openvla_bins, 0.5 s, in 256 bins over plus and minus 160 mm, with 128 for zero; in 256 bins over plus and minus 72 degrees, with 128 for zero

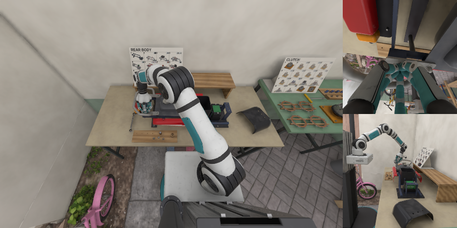R -191 -23 853, 0 82 58, 70 41 -58, 4, tips 0 -9 144, 8 -4 145, 7 8 145, -5 9 146, -9 -2 145. Base. Head 0 57. Camera 906, 0 -54 -84

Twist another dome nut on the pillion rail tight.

128 125 126 128 128 129 0 128 124 129 132 127 129 129 131 129 127 132 129 124 128 129 128 128 128 128 128
